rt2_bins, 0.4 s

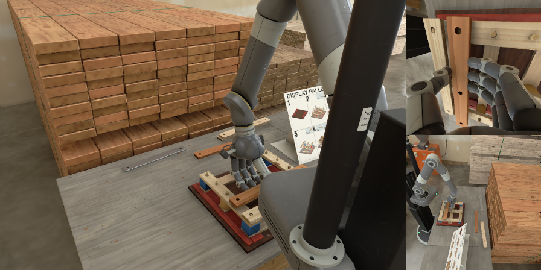R 343 98 96, -26 -11 -96, 91 30 -28, 34, tips 0 -59 178, 30 -3 168, 0 -3 167, -30 -3 167. Base. Camera -364 429 701, 85 -20 -48, -23 -97 0

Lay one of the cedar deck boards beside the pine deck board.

0 128 127 121 128 128 128 224 128 128 128 128 128 128 128 128 128 128 128 128 128 128 128
